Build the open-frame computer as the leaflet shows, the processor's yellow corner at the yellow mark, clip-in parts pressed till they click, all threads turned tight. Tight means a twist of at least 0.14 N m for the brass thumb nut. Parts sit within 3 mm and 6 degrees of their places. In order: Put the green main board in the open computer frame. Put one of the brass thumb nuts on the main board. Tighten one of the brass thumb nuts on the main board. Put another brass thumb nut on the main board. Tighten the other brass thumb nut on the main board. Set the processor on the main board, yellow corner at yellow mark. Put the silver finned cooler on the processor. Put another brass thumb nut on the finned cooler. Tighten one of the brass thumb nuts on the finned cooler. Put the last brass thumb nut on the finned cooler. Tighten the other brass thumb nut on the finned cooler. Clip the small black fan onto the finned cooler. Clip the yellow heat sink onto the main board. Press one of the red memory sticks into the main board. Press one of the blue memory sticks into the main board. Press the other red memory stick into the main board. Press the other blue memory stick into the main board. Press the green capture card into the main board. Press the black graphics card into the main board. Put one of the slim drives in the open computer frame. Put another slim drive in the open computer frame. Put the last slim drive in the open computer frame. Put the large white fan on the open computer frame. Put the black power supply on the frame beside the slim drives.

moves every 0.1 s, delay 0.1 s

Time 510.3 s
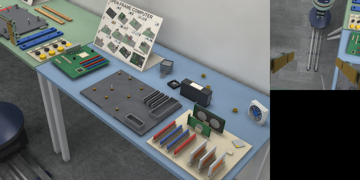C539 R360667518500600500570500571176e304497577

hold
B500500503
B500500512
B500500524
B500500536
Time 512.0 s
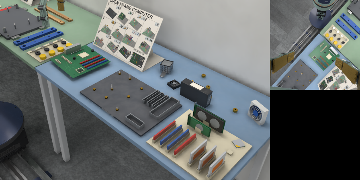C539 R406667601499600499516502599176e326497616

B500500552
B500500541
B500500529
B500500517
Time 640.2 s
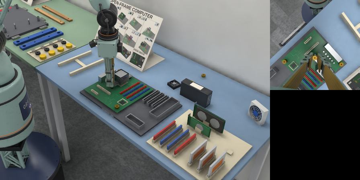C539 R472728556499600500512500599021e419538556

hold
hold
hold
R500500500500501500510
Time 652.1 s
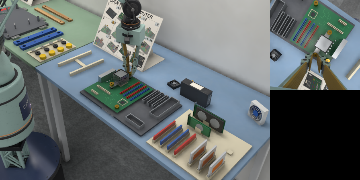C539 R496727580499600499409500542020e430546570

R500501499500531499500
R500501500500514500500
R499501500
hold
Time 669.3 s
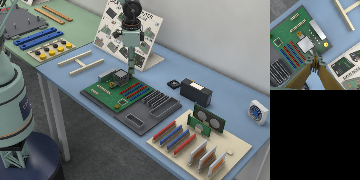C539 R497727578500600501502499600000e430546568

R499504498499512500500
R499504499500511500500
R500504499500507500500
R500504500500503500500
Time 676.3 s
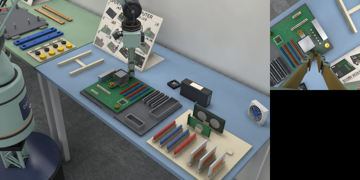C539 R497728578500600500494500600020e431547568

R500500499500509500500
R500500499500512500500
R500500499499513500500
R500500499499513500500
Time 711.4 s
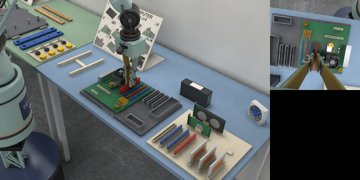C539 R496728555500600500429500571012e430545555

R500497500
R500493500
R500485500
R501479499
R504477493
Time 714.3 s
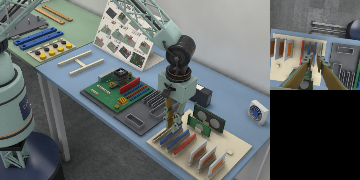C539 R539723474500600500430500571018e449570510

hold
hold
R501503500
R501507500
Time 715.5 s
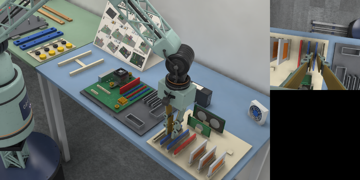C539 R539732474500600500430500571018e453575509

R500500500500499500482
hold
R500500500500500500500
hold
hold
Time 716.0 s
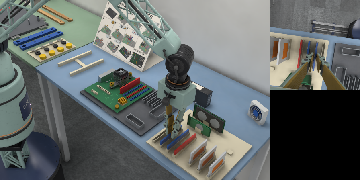C539 R539732474500600500429500571007e453575509

hold
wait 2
R500497500
R500492500
R500483500
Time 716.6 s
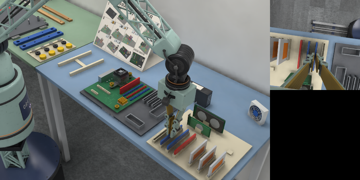C539 R539731474500600500429500571006e452574509

R499478502
R495476509
R491479518
R484485530
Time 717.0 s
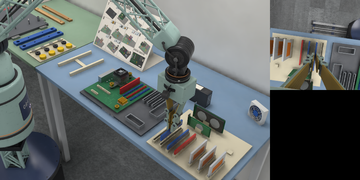C539 R538723476500600500429500571006e449570511

R479493541
R475498548
R473500551
R473501551
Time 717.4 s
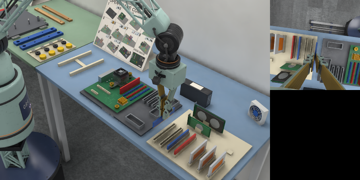C539 R530720491501600499430502571006e442560520

R473501552
R473500551
R473501551
R473501551
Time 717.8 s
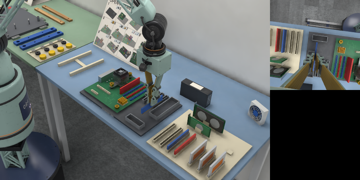C539 R519720513501600498429502571006e436552532

R473501552
R473501551
R474503550
R477505544
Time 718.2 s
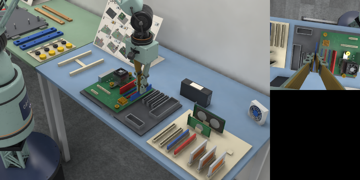C539 R507721534501600498429502571006e430546544

R482507536
R488508523
R493507513
hold
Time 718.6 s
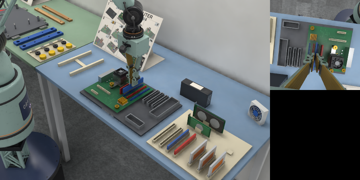C539 R499723549501600498429502571006e428544552

hold
hold
hold
hold
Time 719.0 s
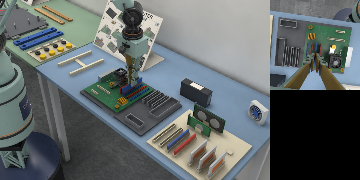C539 R499724550500600500429500571006e429544552

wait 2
R502501502
R503501504
R503503504500499500500
R502505503
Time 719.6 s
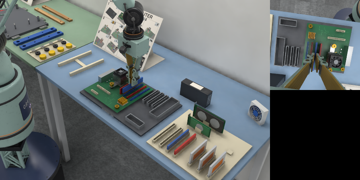C539 R500724551500600500429500571006e429545553

R502508501
R501508501
R500506500
R500504500
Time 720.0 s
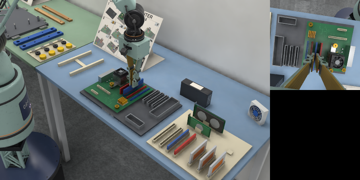C539 R500727552500600500429500570006e432546553

R500504500
hold
hold
hold
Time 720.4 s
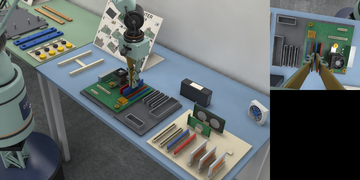C539 R500728552499600500429500570006e432547553

R500503500
R500506500
R500508500
R500510501
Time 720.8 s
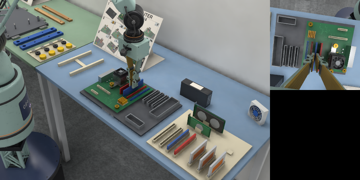C539 R500728552500600500429500570006e432547553

R501510501
hold
hold
R500506500
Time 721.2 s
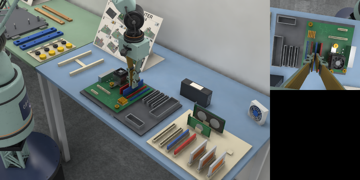C539 R500728552500600500429500570006e433547553

R500502500
R500499500
R500498501
R500497501
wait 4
R500499500
R500500500500500500510
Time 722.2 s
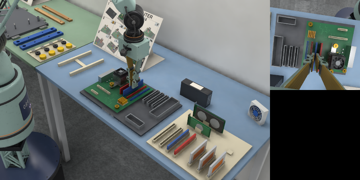C539 R500728552500600500429500570006e432547553

R501500500500500500506
hold
hold
hold
hold
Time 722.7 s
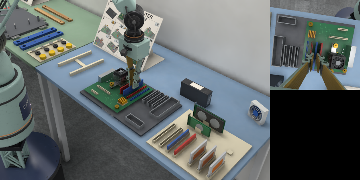C539 R500728552500600500429500570012e432547553

R500497499
R500492499
R501484499
R502479497
R506478489
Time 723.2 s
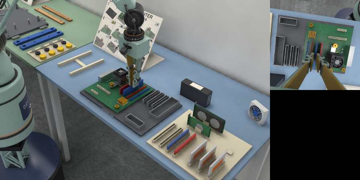C539 R500725551500600500429500570012e430545553

R511482479500500500506
R519490467
R524498458
R528503452
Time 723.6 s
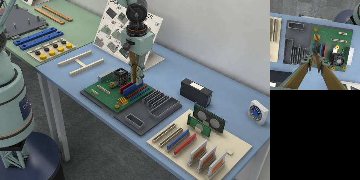C539 R505717543500600500429500570018e427544549

R529504450
R529504449
R530505448
R529505448
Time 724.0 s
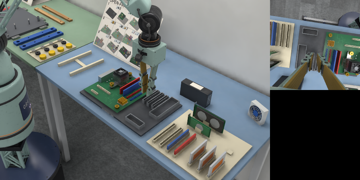C539 R517718523499600501429499570018e435550537

R529505448
R529504448
R530504448
R529505449
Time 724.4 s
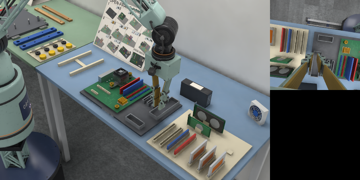C539 R530720499499600501429498570018e445562522

R530505448
R529505449
R529505449498501498500
R527504453
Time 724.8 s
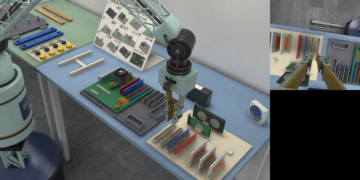C539 R541721481499600501429498570018e450570513

R523504460
R517503471
R511503483
R506501492
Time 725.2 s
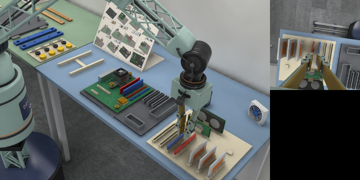C539 R550723464499600501429498571018e456581504

R502501497499500499500
hold
hold
hold
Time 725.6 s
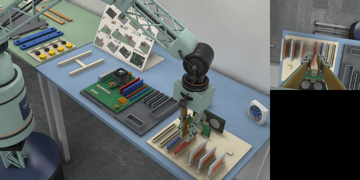C539 R551723462500600501429499571018e456582503

hold
hold
R500503500
R500506500
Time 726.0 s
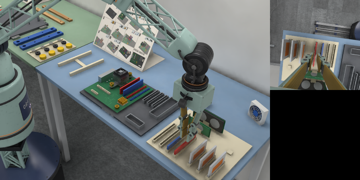C539 R552723462500600500429500571018e456582503

R500512500
R500515500
R500517500
R500514500
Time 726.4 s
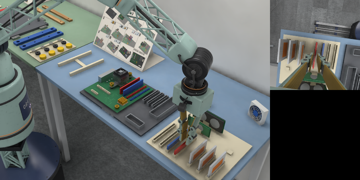C539 R551728462500600500429500571018e458584502

R500509500
R500505500
R500502500
hold
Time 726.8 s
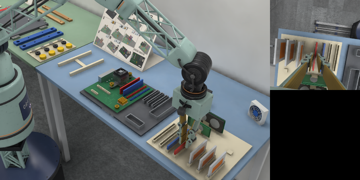C539 R551732462500600500429500571018e459586502

R500500500499500500482
hold
R500500500500500500500
hold
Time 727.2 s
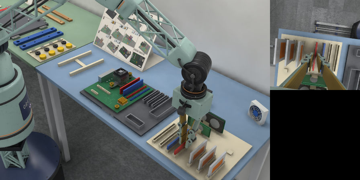C539 R552732462500600500429500571013e459586502

hold
hold
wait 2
R500497500
R500492500
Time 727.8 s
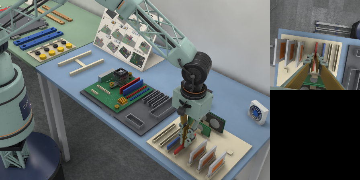C539 R552731462500600500429500571006e459586502

R500483501
R499477502
R495475509
R490478517
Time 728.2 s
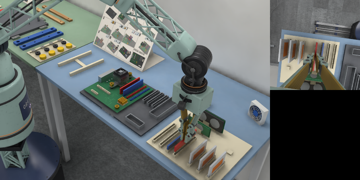C539 R551724462501600500429501571006e457583503

R483486530
R478493540
R474498547
R471499549
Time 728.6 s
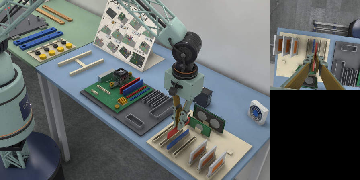C539 R542720478502600499429502571006e449569513

R471500551
R471501551
R471501550
R470501550
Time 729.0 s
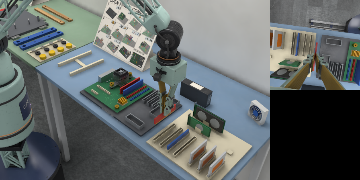C539 R531720497502600498430502571006e444561522

R471500551
R471500551
R471500551
R471501550
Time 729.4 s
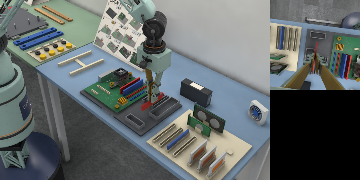C539 R519720518502600498430502571006e437553534

R471502550
R472503549
R476505543
R481507534
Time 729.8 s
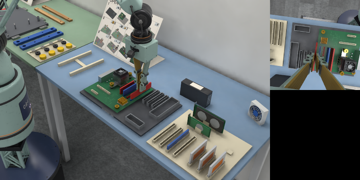C539 R506721540501600498429502571006e430546547

R488507521
R493507511
R498504504
hold
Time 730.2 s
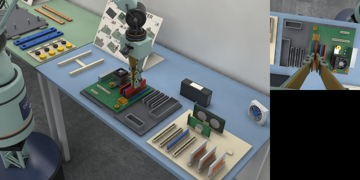C539 R502724546500600499429501571006e430546550

hold
hold
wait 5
R502501502
R503501504
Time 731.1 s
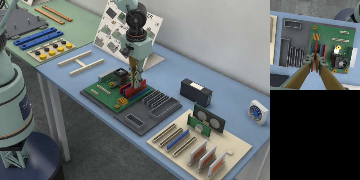C539 R503724546500600500429500571006e431546550

R503503504
R502505503
R501507501
R500507500
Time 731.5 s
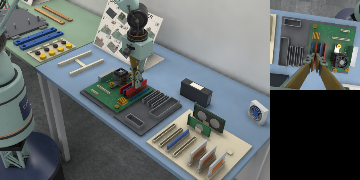C539 R504725548500600500429500571006e432547551

R500506500
R500505500
hold
hold
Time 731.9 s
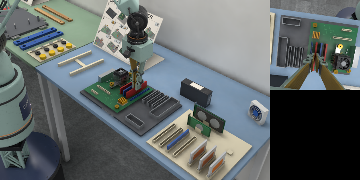C539 R504728548500600500429500571006e434548551

R500504500
R500506500
R500509500
R500511500
hold
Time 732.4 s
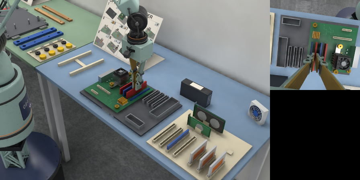C539 R504728547500600500429500571006e434548551

R500511501
hold
hold
R500506501
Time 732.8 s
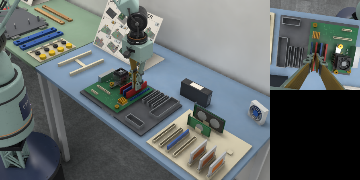C539 R504728547500600500429500571006e434548551

R500502500
R500499500
R500498501500500500500
R500497501
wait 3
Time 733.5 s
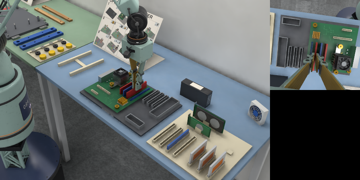C539 R504728547500600500429500571006e434548551

hold
R500499501
R500500500500500500510
R501500500500500500506
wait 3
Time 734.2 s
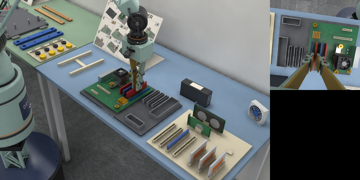C539 R504728547500600500429500571012e434548551

hold
R500497500
R500492499
R500484499
R502479497
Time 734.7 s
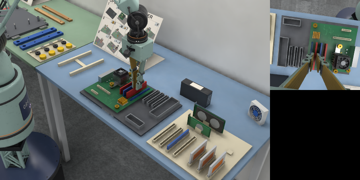C539 R504726547500600500429501571012e433548551

R506478490
R510483480500500500506
R517491467
R522497457
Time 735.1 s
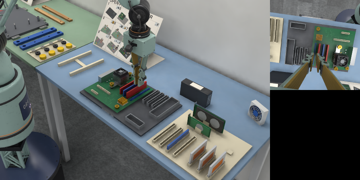C539 R507718542501600500429501571016e429544549

R525503451
R526504450
R527505448499500500500
R527505448
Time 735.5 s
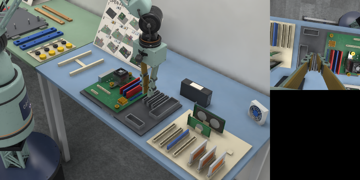C539 R517718522500600501429499571018e434550538

R527505448
R527505448
R526506448
R527505448
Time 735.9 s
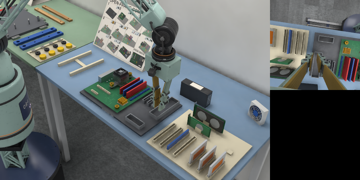C539 R529720500499600501429498571018e442558526

R527505448
R526505449
R524505453
R521504460
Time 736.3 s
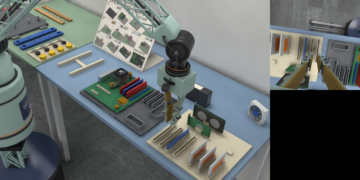C539 R539722479499600501429498571018e449568514

R515504472
R509502482
R505501492
hold
